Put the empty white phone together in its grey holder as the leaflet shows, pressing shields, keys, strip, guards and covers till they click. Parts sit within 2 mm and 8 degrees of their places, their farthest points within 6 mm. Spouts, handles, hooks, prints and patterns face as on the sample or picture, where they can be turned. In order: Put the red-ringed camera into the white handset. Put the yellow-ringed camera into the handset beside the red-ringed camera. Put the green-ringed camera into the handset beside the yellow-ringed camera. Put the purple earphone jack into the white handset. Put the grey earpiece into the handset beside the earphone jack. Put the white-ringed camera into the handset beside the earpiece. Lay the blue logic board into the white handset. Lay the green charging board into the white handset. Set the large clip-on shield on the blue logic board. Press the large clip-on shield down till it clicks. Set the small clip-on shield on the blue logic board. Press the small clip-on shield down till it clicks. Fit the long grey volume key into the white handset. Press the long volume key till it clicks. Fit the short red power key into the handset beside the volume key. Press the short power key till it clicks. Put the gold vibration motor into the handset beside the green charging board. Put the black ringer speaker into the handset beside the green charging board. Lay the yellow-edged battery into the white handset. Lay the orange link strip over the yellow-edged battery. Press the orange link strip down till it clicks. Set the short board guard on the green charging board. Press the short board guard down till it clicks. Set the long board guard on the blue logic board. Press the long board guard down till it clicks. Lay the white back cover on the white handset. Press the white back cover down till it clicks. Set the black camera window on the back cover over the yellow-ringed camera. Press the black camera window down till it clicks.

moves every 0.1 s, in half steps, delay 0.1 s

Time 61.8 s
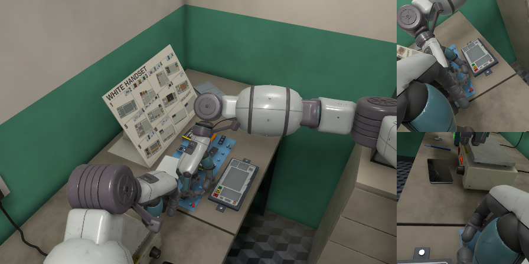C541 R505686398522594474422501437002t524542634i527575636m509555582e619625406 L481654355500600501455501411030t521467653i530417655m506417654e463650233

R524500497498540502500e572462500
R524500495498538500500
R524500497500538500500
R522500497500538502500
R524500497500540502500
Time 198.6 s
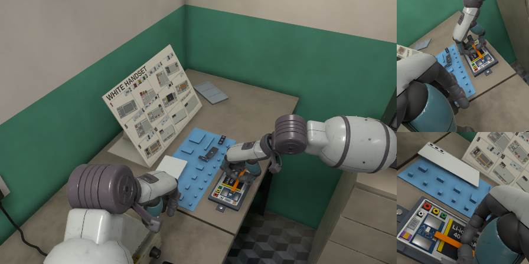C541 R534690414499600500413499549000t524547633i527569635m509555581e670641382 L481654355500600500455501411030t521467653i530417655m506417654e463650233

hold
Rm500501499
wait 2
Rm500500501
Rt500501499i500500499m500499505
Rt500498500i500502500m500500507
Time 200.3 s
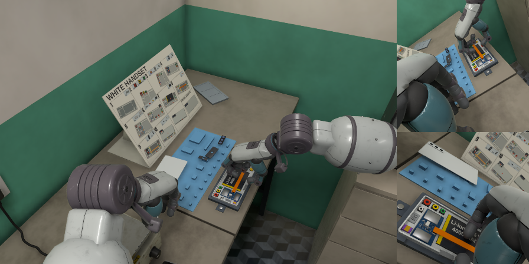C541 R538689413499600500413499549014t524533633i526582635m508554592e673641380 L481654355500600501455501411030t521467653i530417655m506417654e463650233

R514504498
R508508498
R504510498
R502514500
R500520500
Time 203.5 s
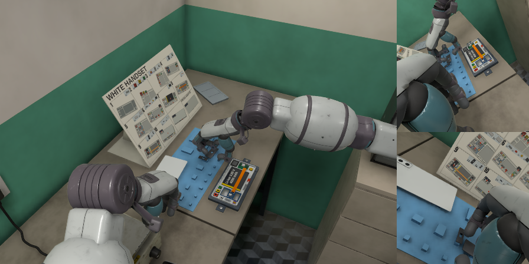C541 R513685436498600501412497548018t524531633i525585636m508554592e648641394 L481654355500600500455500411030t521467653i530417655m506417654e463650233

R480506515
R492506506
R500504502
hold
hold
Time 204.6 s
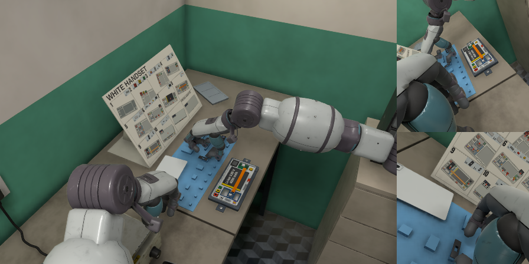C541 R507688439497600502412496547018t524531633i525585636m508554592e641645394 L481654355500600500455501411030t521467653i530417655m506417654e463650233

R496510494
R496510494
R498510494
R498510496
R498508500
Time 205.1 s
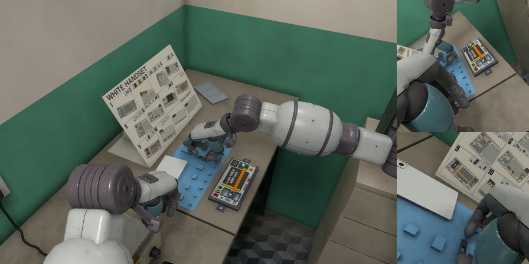C541 R506690438497600502412497547018t524531633i525585636m508554592e641646393 L481654355500600500455501411030t521467653i530417655m506417654e463650233

R500506500
hold
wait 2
Ri500497500
Rt500502500i501495500
Rt500503500i501495500
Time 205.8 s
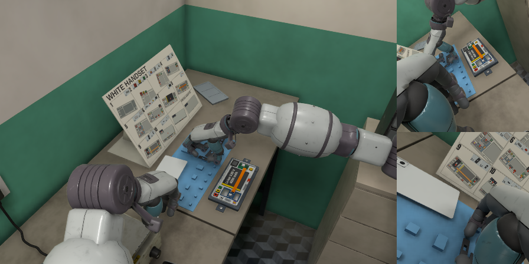C541 R506691438497600502412496547018t524531633i525585636m508554592e641647393 L481654355500600501455501411030t521467653i530417655m506417654e463650233

Rt500504500i500495500
Ri500497500
Rt500499500i500499499
Rt501500499i501497498m501500499
Rt501502499i501496498m501500496
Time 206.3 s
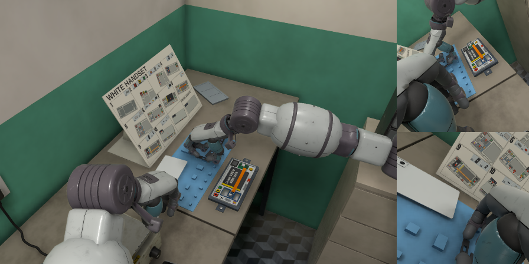C541 R506691438497600502412496547013t524534634i526580636m508554592e641647393 L481654355500600501455501411030t521467653i530417655m506417654e463650233

Rt500503499
Rm500500496
Rm500500496
Rm500500496
Ri500496499m500500496
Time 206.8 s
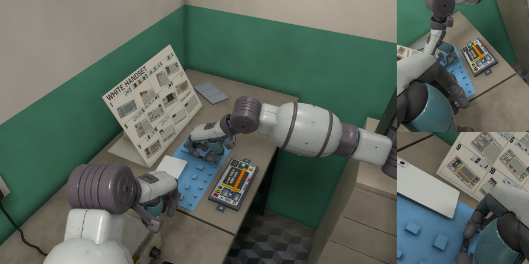C541 R506691438497600502412497547013t524534634i526580635m509554587e641647393 L481654355500600501455501411030t521467653i530417655m506417654e463650233

R500498500
R500490500m500501497
R506480500
R522472495
R542476489500502500500
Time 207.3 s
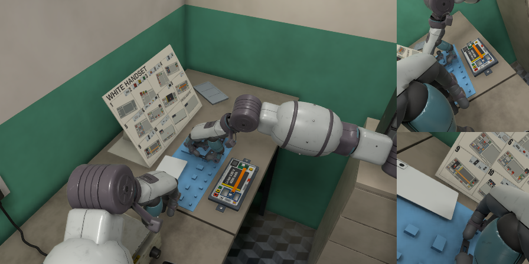C541 R507689438497600502412496547013t524534634i526580636m509555582e641646393 L481654355500600500455501411030t521467653i530417655m506417654e463650233

R561488482
R573496480e578464488
R573498480e571498470
R573500480e563528454
R575502480e565526450
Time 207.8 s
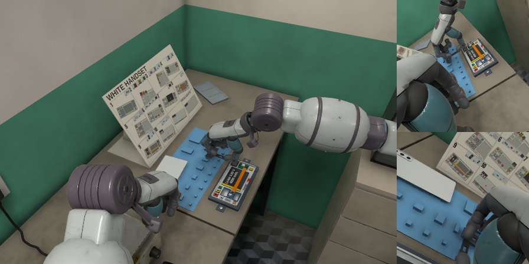C541 R522686434497600503412496548013t524534634i526580636m509555582e658639391 L481654355500600501455501411030t521467653i530417655m506417654e463651233

R573504482
R560510486
R542516491
R520518495500502498500
R504514498
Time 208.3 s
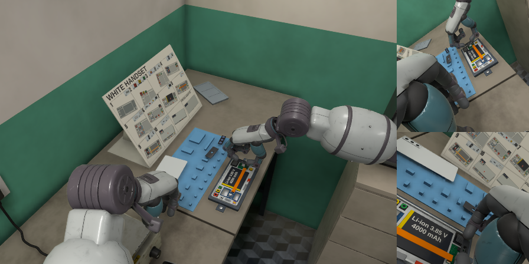C541 R539687430496600502412496548013t524534634i526580636m509555582e672644380 L481654355500600501455501411030t521467653i530417655m506417654e463650233

hold
hold
hold
hold
hold
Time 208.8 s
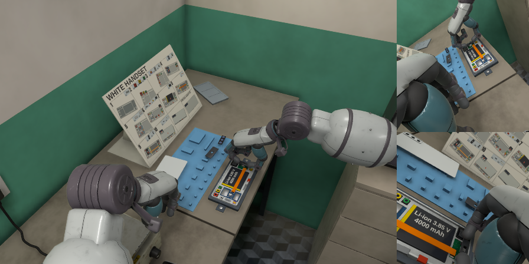C541 R540689429497600502413496549013t524534634i526580636m509555582e672644379 L481654355500600501455501411030t521467653i530417655m506417654e463650233

R500504500500498498500
R500506500502496498500
R500508500
hold
R500504500
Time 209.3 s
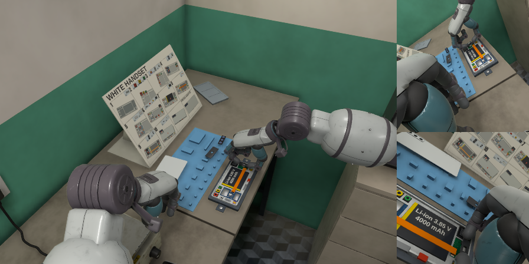C541 R540690430498600503412497547013t524534634i526580636m509555582e672644379 L481654355500600500455501411030t521467653i530417655m506417654e463650233

hold
hold
hold
Ri501497499
Rt500501500i500499500
Rt500499500i500501500
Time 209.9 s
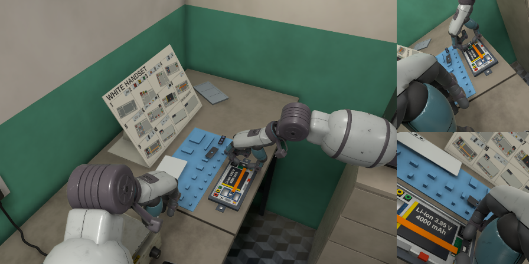C541 R540691430498600503412497547013t524534634i526580636m509555582e672644379 L481654355500600501455501411030t521467653i530417655m506417654e463650233

hold
Rt500498500i500502500
Rt500499500i500503500m500499505
R502498500m500500507
R504494498498500498500t500497499i499505499m500499508
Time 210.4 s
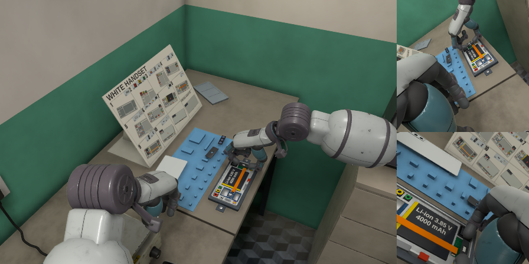C541 R540691430498600503412497547016t524532634i526582636m509554584e672644379 L481654355500600500455501411030t521467653i530417655m506417654e463650233

R508492498t500498499m500500506
R514492498t500498500m500500504
R520496495498500498500
R524500493
R522500495498500498500m500500501
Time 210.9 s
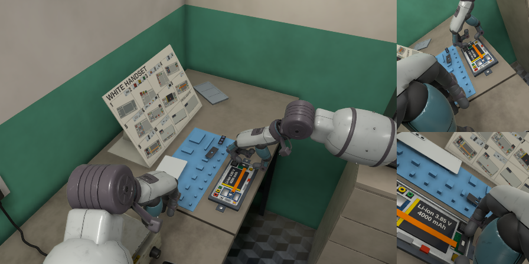C541 R543689429500600502412499547020t524530633i525587635m509554592e674643379 L481654355500600501455501411030t521467653i530417655m506417654e463650233

R518506495
R510504500498500500500
R504510500
R502514500
R500518500
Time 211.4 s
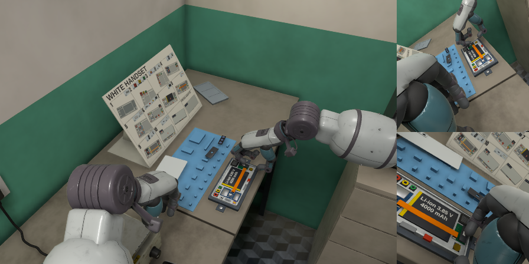C541 R546691428500600500412500547020t524530633i525587635m509554593e676644376 L481654355500600501455501411030t521467653i530417655m506417654e463650233

R502524498
R502528498
R502530498i500501503
R502530500498500496500i499502504
R504530498i499503505
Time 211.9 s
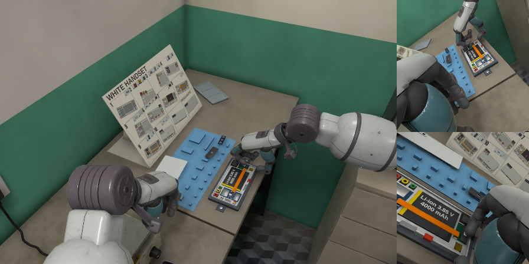C541 R546692428498600501412498548019t524530633i526584632m509554593e676645375 L481654355500600501455501411030t521467653i530417655m506417654e463650233

Ri499504506
R504530498i499504507
Ri498505507
Ri498506508
R504530498i498507508
R504522498
R504516498i498508508
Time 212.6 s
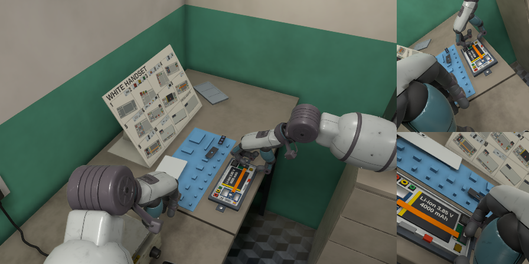C541 R546691428497600501412497548019t524530633i526584633m509554593e676646375 L481654355500600501455501411030t521467653i530417655m506417654e463650233

R504508500i498509507
R502502500
R500492502
R492482506t500503500i500497500
R475478519500504498500t500505500i501495497
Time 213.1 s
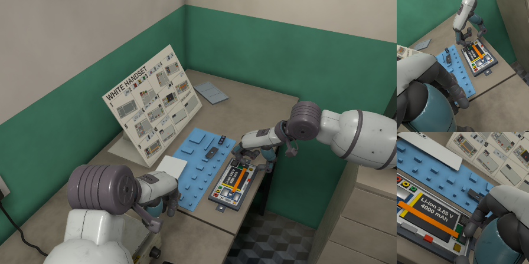C541 R546689428499600500412499548022t524530633i524589639m509554593e676644376 L481654355500600501455501411030t521467653i530417655m506417654e463650233

R457478527502506500500i501494495
R445486536502508502500i501497497
R439494538502508502500i501497499
R437500540502508504500
R435500540502508504500t500498500i500499500
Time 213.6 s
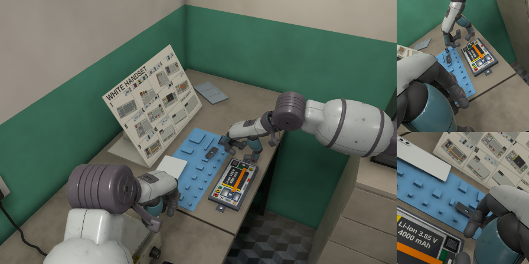C541 R535685435499600501415499552013t524535633i526583635m509554593e666640385 L481654355500600500455500411030t521467653i530417655m506417654e463650233

R435502538502508504500t500500499i500497499m500500499
R439500536502508504500t500501500i500499500m499500500
R449504532502506504500t500501500i500499500
R461504523502506504500i500501500m500500501
R476506513t500501500
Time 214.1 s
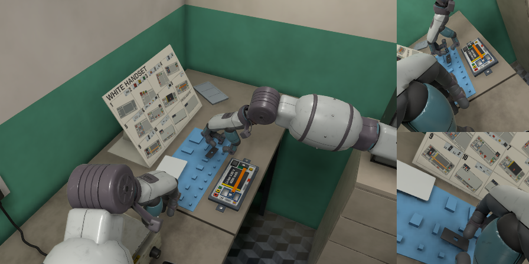C541 R519685444497600502418496558012t524535633i526580635m508554593e650643392 L481654355500600500455500411030t521467653i530417655m506417654e463650233

R490508504
R498504502
R500502500
hold
hold
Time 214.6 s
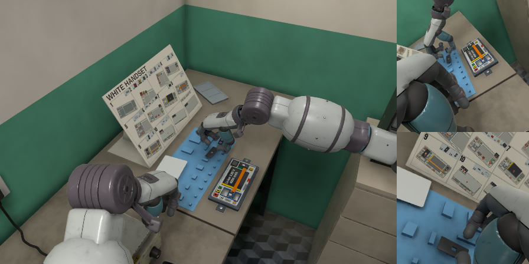C541 R516687446496600503419495559012t524536633i526581635m509554593e647645392 L481654355500600501455501411030t521467653i530417655m506417654e463650233

R498506496
R496510494
R494514492
R494512494
R494514494
R496512496502500500500
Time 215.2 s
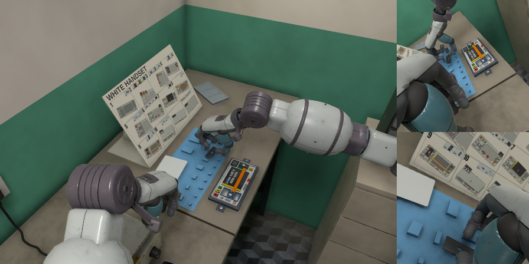C541 R515689445496600503419495559012t524536633i526581635m509554593e646647391 L481654355500600500455501411030t521467653i530417655m506417654e463650233

R498512496
R500508498
R500506498
hold
Rt500501500i500499500
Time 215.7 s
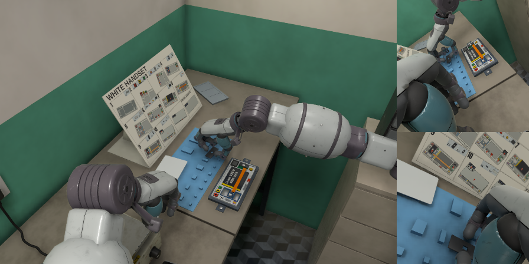C541 R514691444496600504419494559012t524536633i526581635m509554593e646649390 L481654355500600501455501411030t521467653i530417655m506417654e463650233

Rt500504500i500496500
hold
Ri501496500
Rt500502500i501496500
Rt500498500i500499500m500500499
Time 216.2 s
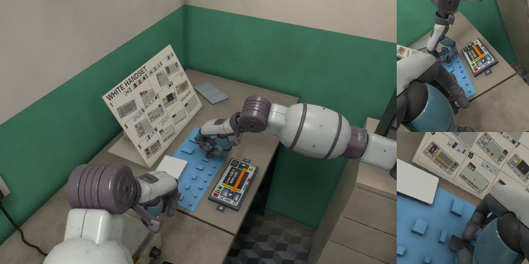C541 R514691444496600504419494559007t524539633i527577635m509554593e646649390 L481654355500600501455501411030t521467653i530417655m506417654e463650233

Rt500500499i500498499m500500497
Rt500501498m500499496
Rt500504499i500496499m500500496
Rm500500496
Rm500500496
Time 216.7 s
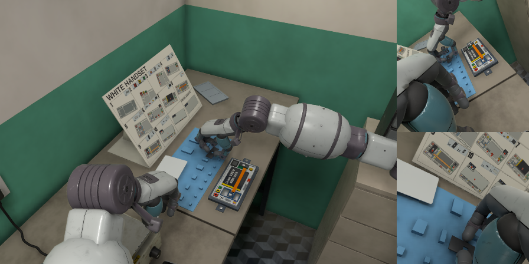C541 R514691444496600504419494559007t524538633i526576635m509554589e646649390 L481654355500600500455501411030t521467653i530417655m506417654e463650233

Rm500500496
Ri501496498m500500496
R500500500m500500496
R500492500
R500484500m500501498
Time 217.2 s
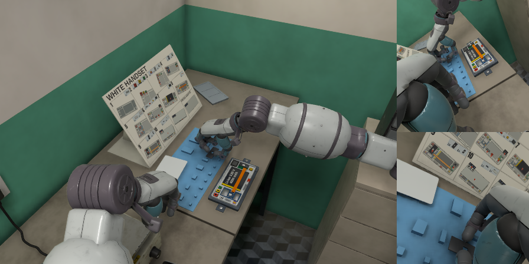C541 R514691444496600504419495559007t524538634i527576635m509554582e646649390 L481654355500600501455501411030t521467653i530417655m506417654e463650233

R502476492500492500500
R503476482500482500500
R507482474500472500500
R509492470498466500500
R509496468498464500500
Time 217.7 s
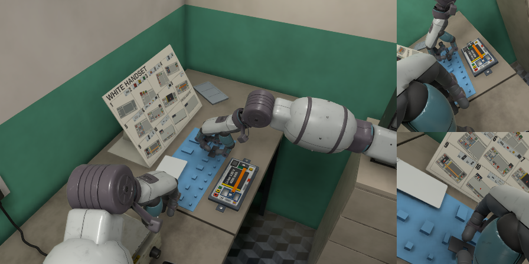C541 R515686440496600504412494546007t524538634i527576635m509555581e649644392 L481654355500600501455501411030t521467653i530417655m506417654e463650233

R509500466498462500500
R509500464498462500500
R509500464498462500500
R509500466498462500500
R509500466498462500500
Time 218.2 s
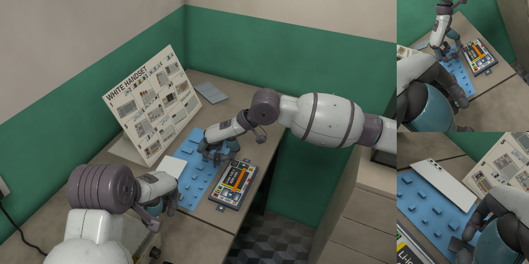C541 R518686431495600502401495514007t524538634i527576635m509555581e654637393 L481654355500600501455501411030t521467653i530417655m506417654e463650233

R509502466498464500500
R509500466498464500500
R509500466498462500500
R509500466500462500500
R509500466500462500500
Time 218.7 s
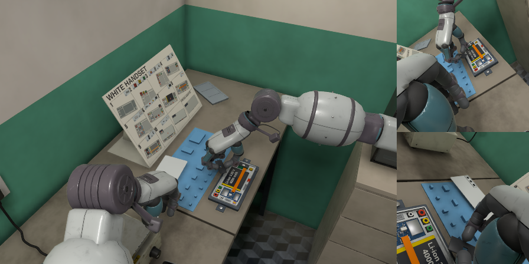C541 R520686422494600500402494481007t524538634i527576635m509555581e654636394 L481654355500600501455501411030t521467653i530417655m506417654e463650233

R509500466498464498500
R509500466498464498500
R509502466498464498500
R509500466498462500500
R509500466498462500500
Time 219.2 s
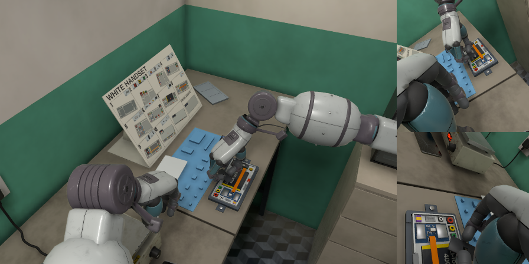C541 R523686412495600498414495450007t524538634i527576635m509555581e652637394 L481654355500600500455500411030t521467653i530417655m506417654e463650233

R509500466498464498500
R509500466500464498500
R509500466500462498500
R507502466500464498500
R507508468498470498500
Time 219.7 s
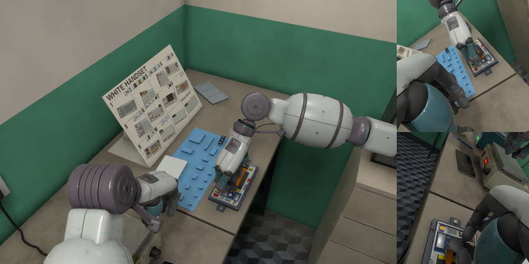C541 R525686403496600497436495423007t524538634i527576635m509555581e647640395 L481654355500600500455500411030t521467653i530417655m506417654e463650233

R507514474498476500500
R504516484
R502512494500496500500
R500508500
R500502502500500498500
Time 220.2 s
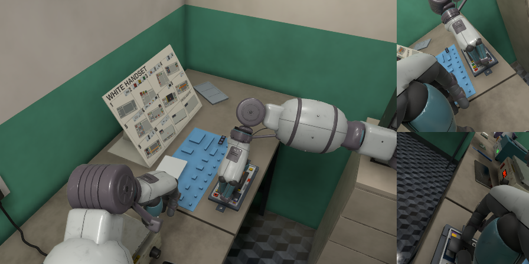C541 R526689399496600496447495415007t524538634i527576635m509555581e644642394 L481654355500600500455501411030t521467653i530417655m506417654e463650233

hold
hold
R500502498
R498504498502502500500
R496508498502504500500
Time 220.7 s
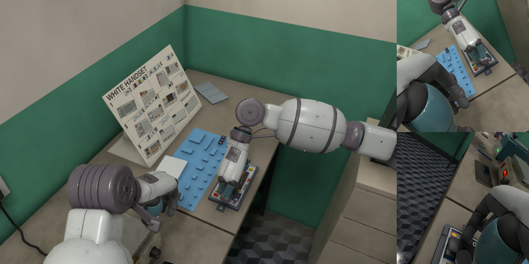C541 R526689399497600496447495415007t524538634i527576635m509555581e644642394 L481654355500600500455501411030t521467653i530417655m506417654e463650233

R496508500
R498508500
hold
hold
R500500500t501504498i500497499
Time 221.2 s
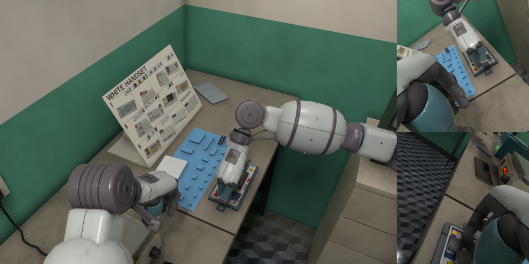C541 R526691399497600497446496416007t524538634i527575635m509555581e644643394 L481654355500600501455501411030t521467653i530417655m506417654e463650233

hold
hold
hold
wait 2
Rt500502499i500498499
Rt500501500i500499500
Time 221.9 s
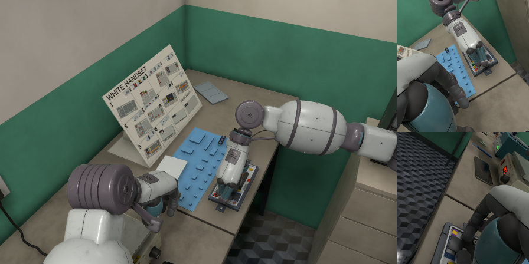C541 R526691399497600497446496416007t524538634i526576635m509555581e644643394 L481654355500600500455501411030t521467653i530417655m506417654e463650233

Rt500499500i500501500
hold
Rt500498500i500502500
hold
R500498502
R500494504502500498500
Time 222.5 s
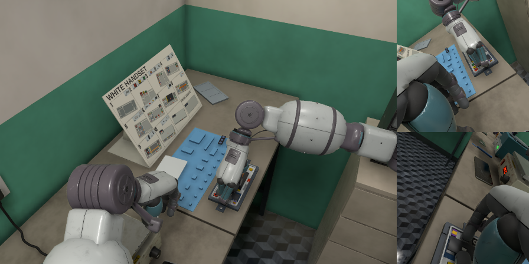C541 R526691399497600497446496416010t524536634i526578636m509555581e644643394 L481654355500600501455501411030t521467653i530417655m506417654e463650233

R502490510i500501500m500499504
R505492518502500498500t500501500m500499507
R505498524504500498500m500500508
R505504520504500496500t500502500m500500507
R502506514m500500505
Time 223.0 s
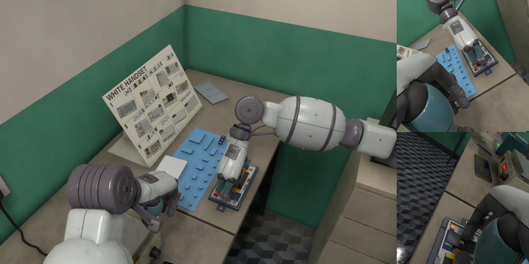C541 R526689403499600499446499416009t524537634i526578636m509554589e643642395 L481654355500600501455501411030t521467653i530417655m506417654e463650233

R500510506
R500514502
R502518500
R502524500
R502528500i499502502
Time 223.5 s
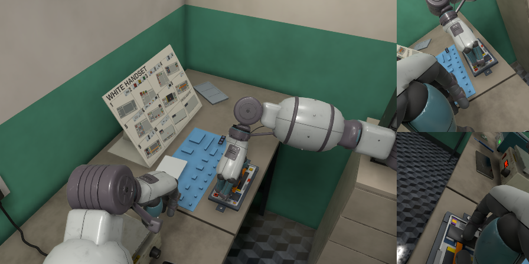C541 R527691404500600500446500416008t524538633i527578634m509554592e642642395 L481654355500600501455501411030t521467653i530417655m506417654e463650233

R502532500
R502534502
R502534502i499503504
hold
Ri499503505
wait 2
R502526500t500500502i499504506
R502516500i498504506
